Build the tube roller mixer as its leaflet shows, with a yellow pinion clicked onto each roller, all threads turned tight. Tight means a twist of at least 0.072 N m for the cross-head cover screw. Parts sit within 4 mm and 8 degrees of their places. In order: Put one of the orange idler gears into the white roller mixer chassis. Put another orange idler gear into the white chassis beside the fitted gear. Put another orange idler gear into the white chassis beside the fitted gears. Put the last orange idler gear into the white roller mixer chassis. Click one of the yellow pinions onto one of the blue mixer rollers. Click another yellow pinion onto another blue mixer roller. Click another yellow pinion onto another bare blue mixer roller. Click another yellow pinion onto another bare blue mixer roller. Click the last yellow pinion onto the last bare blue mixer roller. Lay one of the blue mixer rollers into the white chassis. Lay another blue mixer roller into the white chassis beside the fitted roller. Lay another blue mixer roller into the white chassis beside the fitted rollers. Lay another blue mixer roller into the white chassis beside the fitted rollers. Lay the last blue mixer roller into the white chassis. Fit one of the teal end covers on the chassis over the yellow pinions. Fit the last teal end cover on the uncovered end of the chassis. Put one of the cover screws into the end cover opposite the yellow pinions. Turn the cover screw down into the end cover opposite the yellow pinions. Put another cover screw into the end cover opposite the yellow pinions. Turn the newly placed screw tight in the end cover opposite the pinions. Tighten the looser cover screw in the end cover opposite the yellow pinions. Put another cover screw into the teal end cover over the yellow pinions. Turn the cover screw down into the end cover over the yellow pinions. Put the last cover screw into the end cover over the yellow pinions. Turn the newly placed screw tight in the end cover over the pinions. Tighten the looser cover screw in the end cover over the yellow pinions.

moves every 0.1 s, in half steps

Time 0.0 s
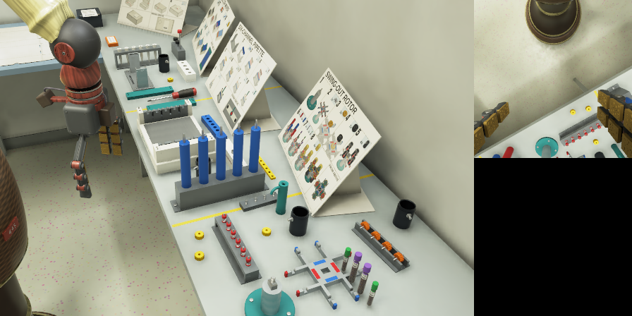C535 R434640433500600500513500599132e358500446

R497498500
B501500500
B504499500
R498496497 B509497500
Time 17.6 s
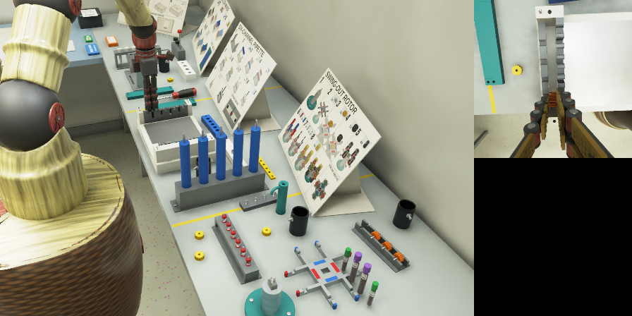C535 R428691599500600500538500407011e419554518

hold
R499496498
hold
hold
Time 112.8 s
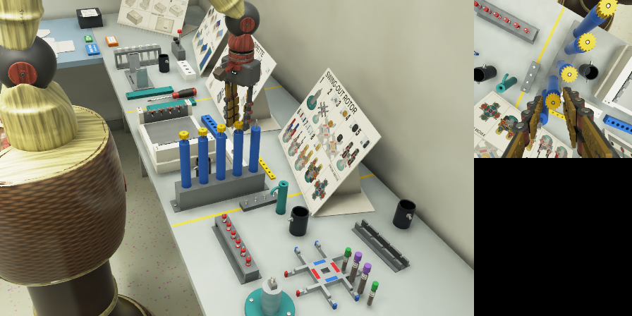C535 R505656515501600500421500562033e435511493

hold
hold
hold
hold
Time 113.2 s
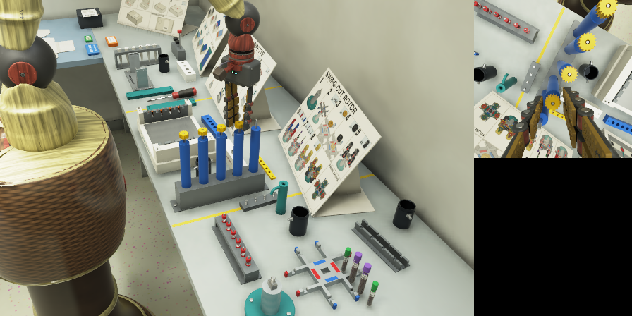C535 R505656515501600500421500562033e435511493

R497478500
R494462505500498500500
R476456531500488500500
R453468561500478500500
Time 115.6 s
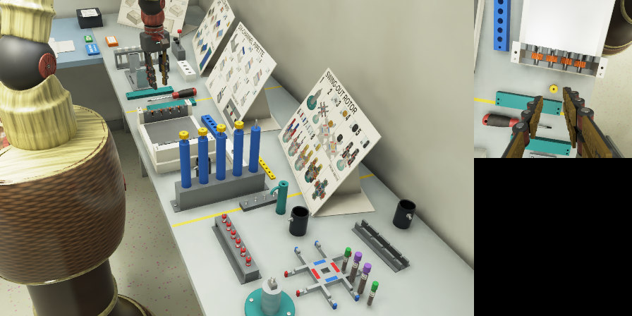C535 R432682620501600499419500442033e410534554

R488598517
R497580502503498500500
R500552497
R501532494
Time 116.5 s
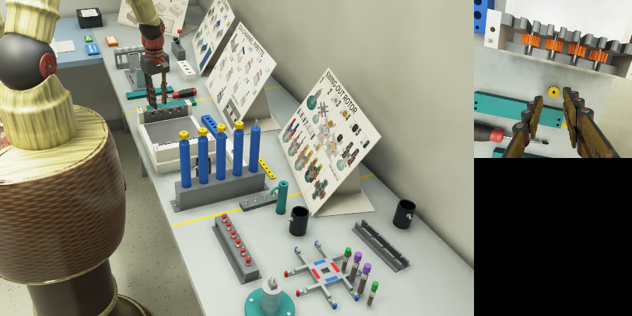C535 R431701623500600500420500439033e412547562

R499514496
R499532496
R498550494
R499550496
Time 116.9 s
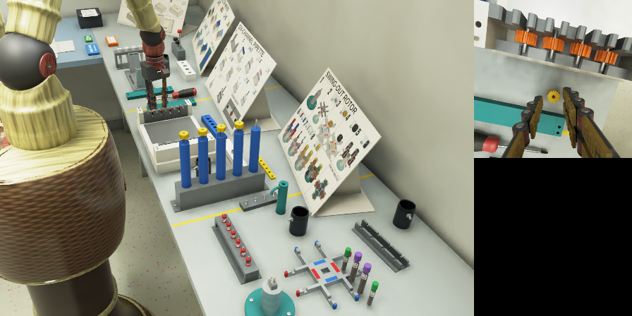C535 R431707622500600500420500439033e413551564

R499540496
R499524496
R499508498
hold
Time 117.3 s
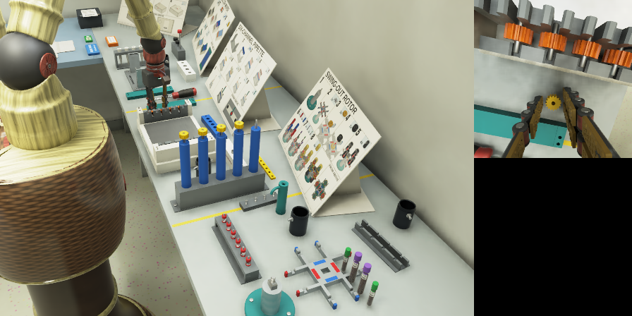C535 R431714622500600500420500439033e413556566

hold
R499496498500500500467
hold
hold
hold
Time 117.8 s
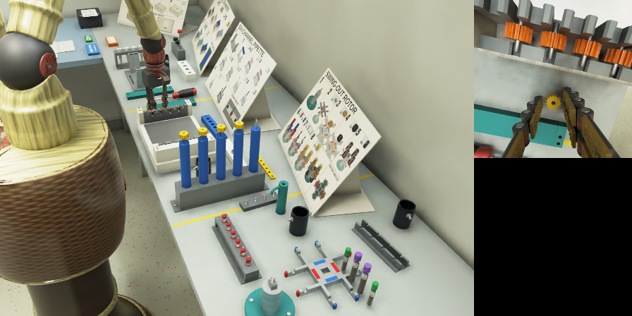C535 R431714622500600500420500439033e413556566

hold
hold
hold
hold
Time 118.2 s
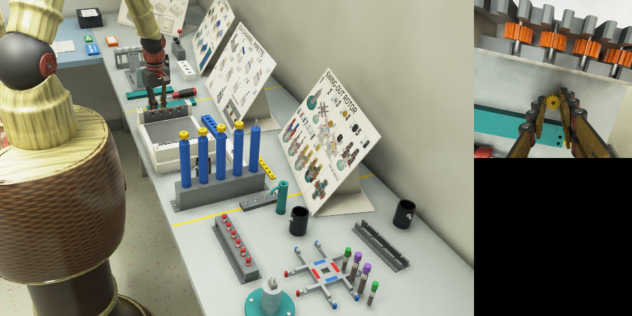C535 R431714622500600500420500439021e413556566

hold
hold
hold
hold
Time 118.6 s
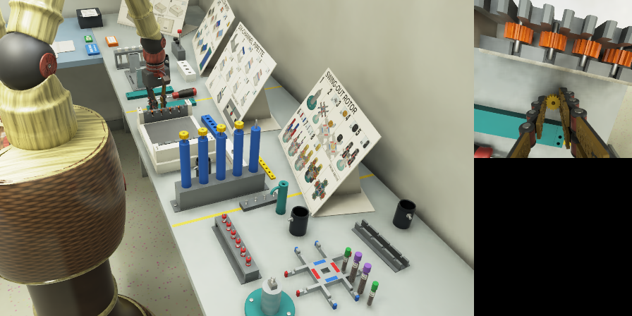C535 R431714622500600500420500439020e413556566

R499480496
R499458496
R499426498
R499404496
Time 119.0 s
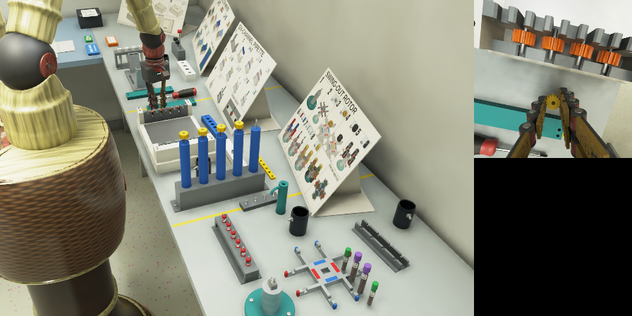C535 R431707622500600500420500439020e413551564

R502380496
R506368491
R519366475498502501500
R538378454498504501500
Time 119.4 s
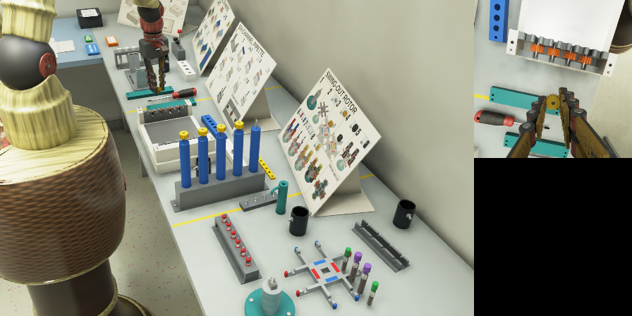C535 R432683620500600501420501440020e410534553

R556400429498506501500
R570418414498506501500
R577432406497506500500
R581438402499508498500
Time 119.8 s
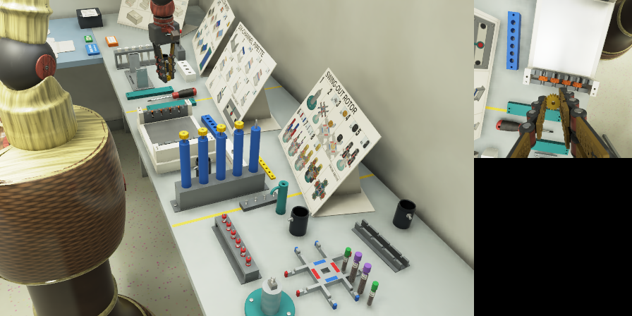C535 R445666605499600501418500443020e414521538

R583444401499508498500
R583448398499508498500
R583452398497508500500
R585456397497508500500
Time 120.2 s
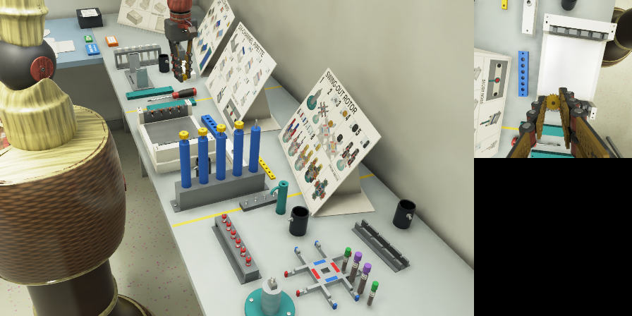C535 R462656586500600501415500448020e418513523

R585462394497508500500
R587468393499508498500
R588474392499508498500
R588478392497508500500
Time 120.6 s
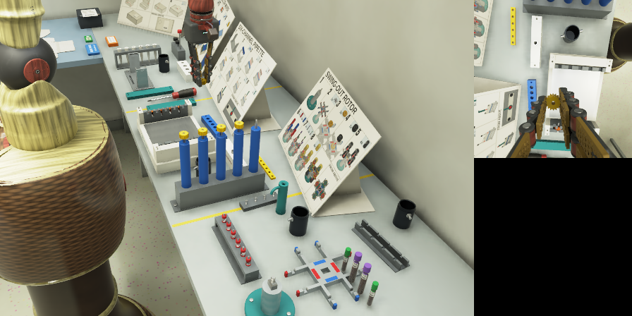C535 R479649565500600501412500452020e422509511

R588482392496508498500
R588486392498506497500
R588490392499506498500
R588492392499508498500
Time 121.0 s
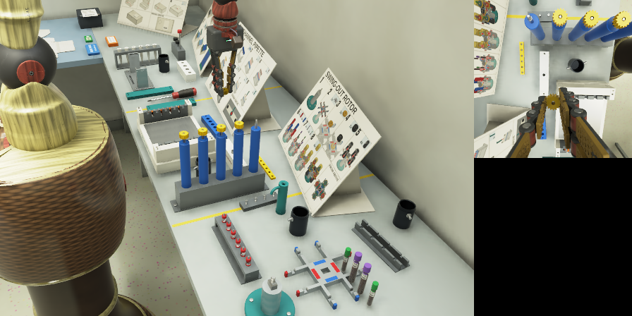C535 R496647544500600501410500456020e428508503

R587496396497508500500
R580498404497506500500
R566500419499506498500
R551498435
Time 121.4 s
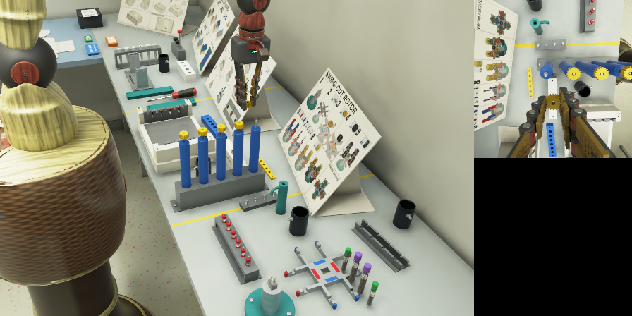C535 R512647526499600501408500461020e436510497

R533498454
R520498470499502498500
R509498486
hold
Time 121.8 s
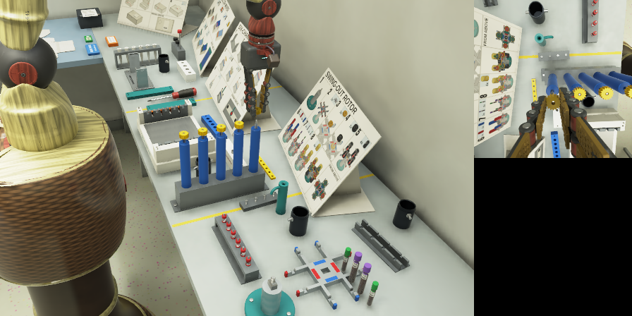C535 R517647519500600501407500462020e438511494

hold
hold
R499512498
R500524500
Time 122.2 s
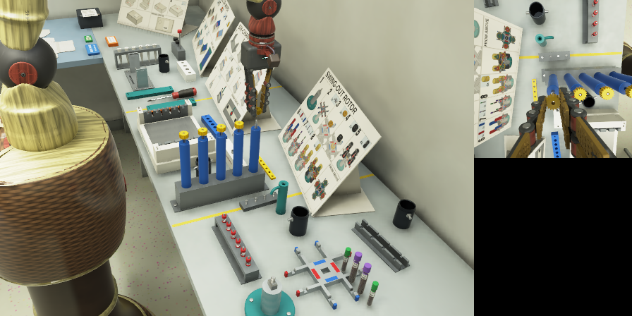C535 R517647519500600500407500462020e439512494

R500528500497500500500
R500522500499500498500
R499518498
R496518498
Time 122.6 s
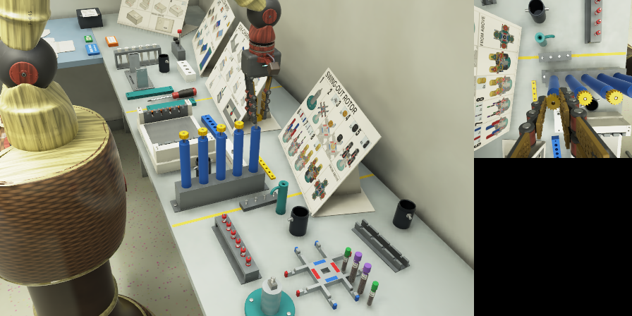C535 R518652520501600500407500462020e441514496

R495524496
R494534495
R494544495
R492550496
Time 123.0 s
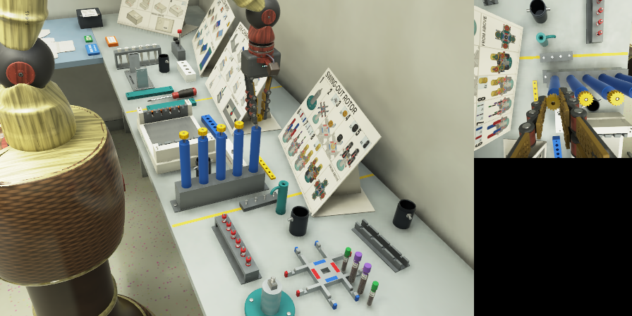C535 R518653520502600500407502462021e443515496

R489548496
hold
R491514494
R491506494
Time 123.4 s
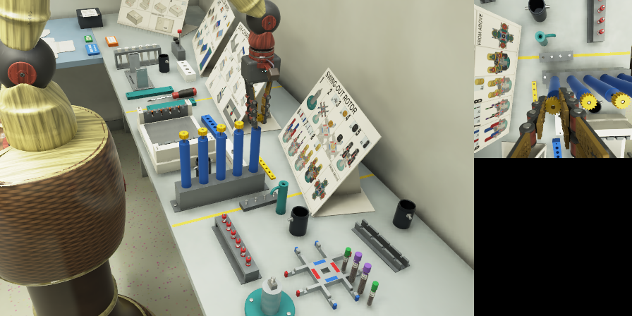C535 R518656520501600500407501462019e444516496

R495498496
R498494497498500501513
hold
R496492498500500500500
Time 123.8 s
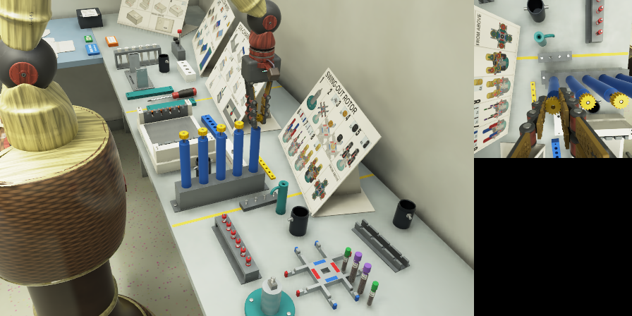C535 R518656520500600499407500462019e443516496

hold
hold
hold
R500498497
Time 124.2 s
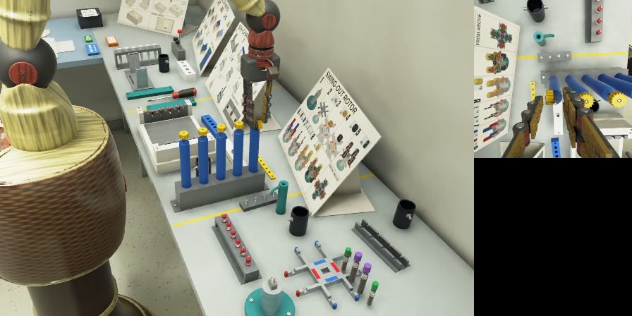C535 R517655520500600499407500462033e443515496

hold
hold
hold
hold
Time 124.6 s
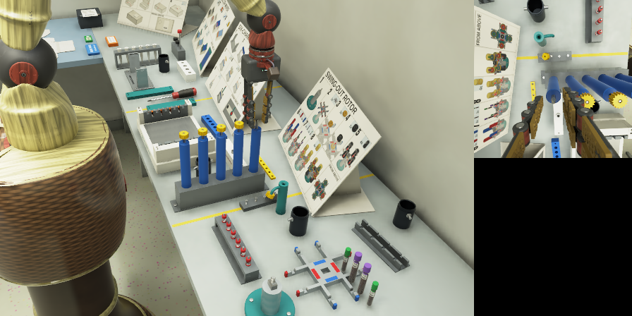C535 R518656520500600499407500462033e443515496

hold
hold
hold
hold
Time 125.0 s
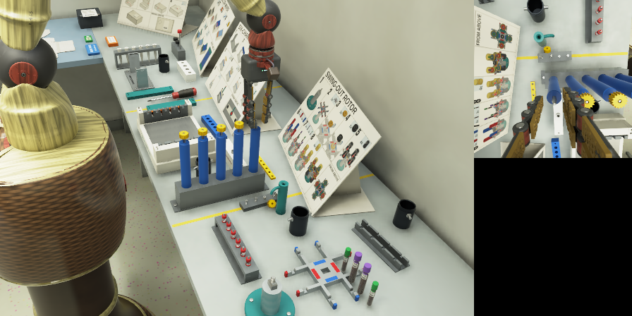C535 R518656520500600499407500462033e443515496

hold
R498488497
R498478497
R498474497
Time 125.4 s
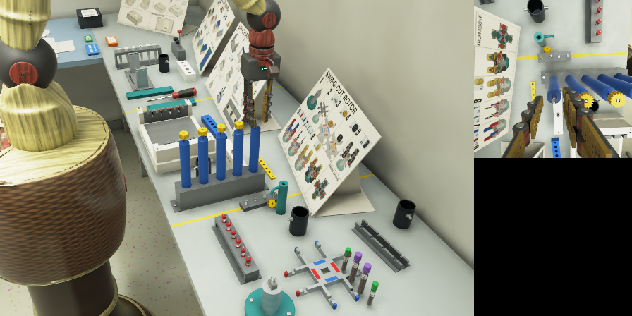C535 R518655520500600499407500462033e442514496

R496478498
R496488498501500502500
R499494498
hold
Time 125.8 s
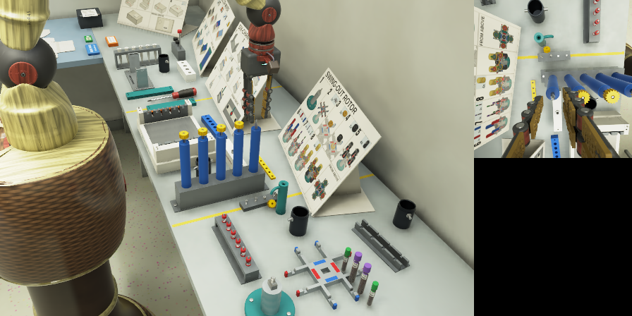C535 R517651519500600500407500462033e441513495

R499498498500500500476
hold
hold
R499496498
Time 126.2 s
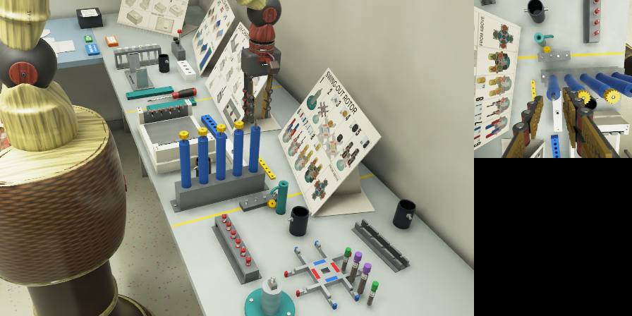C535 R517651520500600500407500462032e441513495

hold
hold
hold
hold
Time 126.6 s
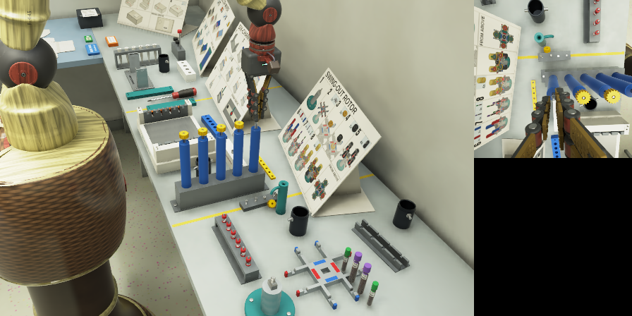C535 R517651520500600500407500462007e441514495

R498498497
R498502497
R498510497
R496516498
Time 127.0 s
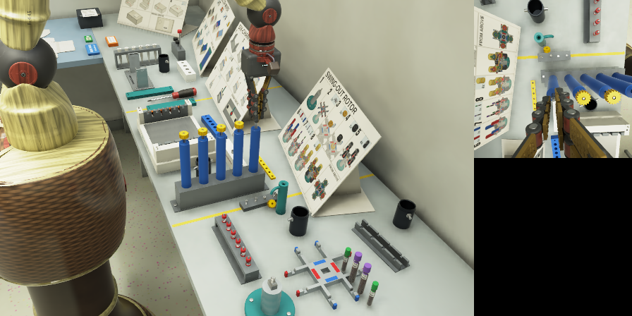C535 R517652520500600500407500462007e442514496

R495520496
R495518496
R498518497
R498514497
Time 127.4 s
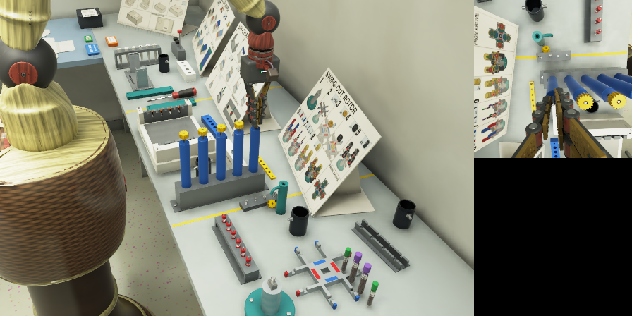C535 R517656519500600500407500462007e443515496

R495516496
R495518496500500500500
R496514498
R496500498
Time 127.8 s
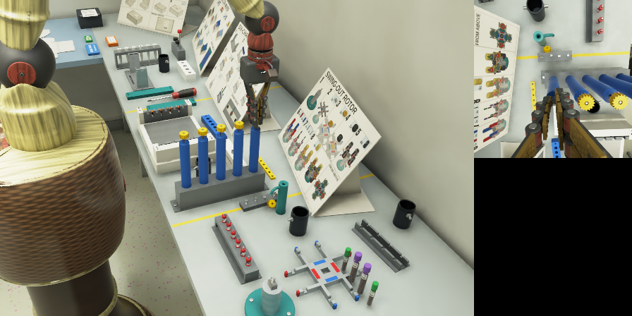C535 R517657519501600500407501462007e444516496

R498486497
R500474497
R500468497
hold
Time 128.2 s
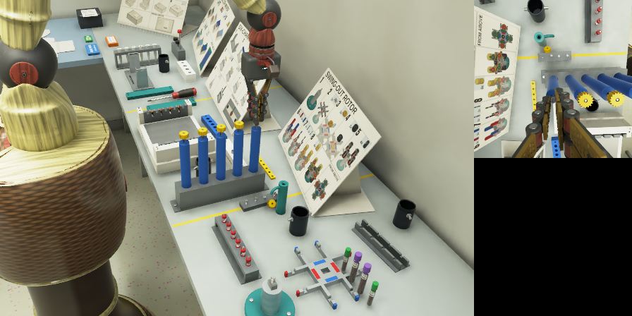C535 R518653519500600500407500462007e442514496

R496490498
hold
hold
hold
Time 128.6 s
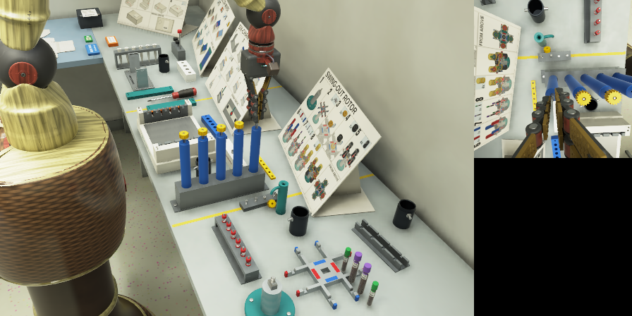C535 R517652520500600500407500462007e441514495

hold
R500484493
R503472485500498500540
R517468457499492498540
